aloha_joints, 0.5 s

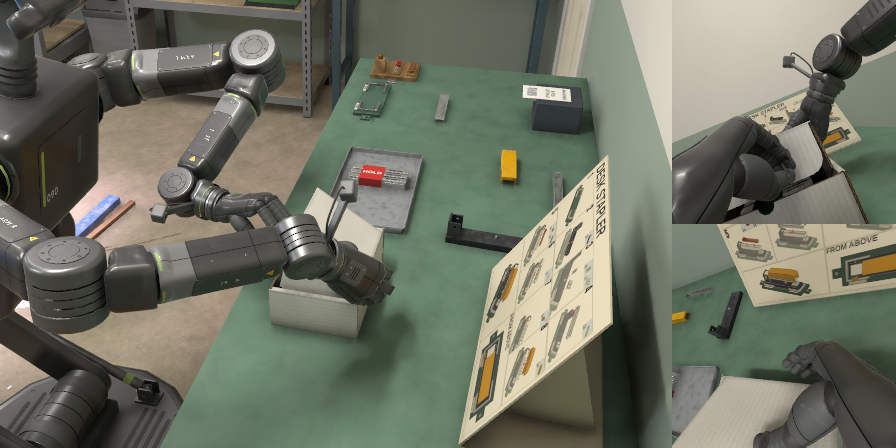R joints 105 33 -99 72 121 -44 59, 640 -37 101, -26 82 -50, 88 -1 -47, 86, tips 19 -4 124, 21 97 125, 4 96 125, -12 97 121, -28 98 106. L joints 111 15 -122 125 -6 -92 132, 512 -41 104, 72 -35 -60, -64 0 -76, 0, tips 15 -43 124, 21 -54 125, 4 -49 125, -12 -48 120, -28 -53 110. Torso joints 171. Base. Camera 819 -1027 845, -18 81 -56, 98 22 1
[1.935, 0.261, -2.124, 2.179, -0.099, -1.602, 2.311, 0.00, 0.015, -0.043, 0.124, 0.021, -0.054, 0.125, 0.004, -0.049, 0.125, -0.012, -0.048, 0.120, -0.028, -0.053, 0.110, 1.826, 0.570, -1.720, 1.260, 2.116, -0.769, 1.038, 0.90, 0.019, -0.004, 0.124, 0.021, 0.097, 0.125, 0.004, 0.096, 0.125, -0.012, 0.097, 0.121, -0.028, 0.098, 0.106, 0.171, 0.000, 0.000, 0.000]

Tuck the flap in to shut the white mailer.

[1.928, 0.256, -2.128, 2.180, -0.105, -1.612, 2.306, 0.00, 0.015, -0.046, 0.122, 0.021, -0.053, 0.124, 0.004, -0.049, 0.125, -0.012, -0.051, 0.122, -0.028, -0.053, 0.110, 1.824, 0.616, -1.749, 1.364, 2.026, -0.633, 1.053, 0.87, 0.006, -0.002, 0.123, 0.021, 0.097, 0.125, 0.004, 0.096, 0.125, -0.012, 0.098, 0.121, -0.028, 0.098, 0.106, 0.171, 0.000, 0.000, 0.000]
